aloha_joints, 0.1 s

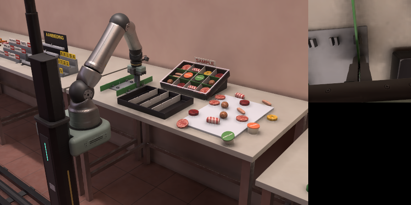R joints 3 39 29 97 -23 50 31, 556 167 27, 0 0 -100, 8 -100 0, 2. Torso joints 486. Base. Camera -832 -1302 762, 66 64 -39, 68 -73 -3
[0.051, 0.675, 0.505, 1.691, -0.401, 0.880, 0.542, 0.02, 0.486, 0.000, 0.000, 0.000]

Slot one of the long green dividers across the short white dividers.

[0.051, 0.674, 0.504, 1.691, -0.400, 0.880, 0.545, 0.00, 0.486, 0.000, 0.000, 0.000]
